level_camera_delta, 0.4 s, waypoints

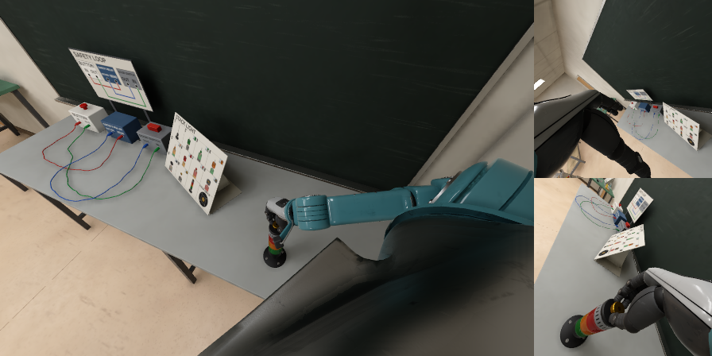R 30 579 326, 0 100 0, -50 0 87, 18, tips 16 29 124, 25 62 125, 6 62 125. L -149 -152 222, -12 98 17, 60 21 -77, 96, tips 15 12 123, 21 -106 124, 4 -106 125. Base. Camera 827, 0 75 66, 100 0 0

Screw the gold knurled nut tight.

R502501502501600500485t501513497i499495498m500495498 L500500501500500500500 B500500500
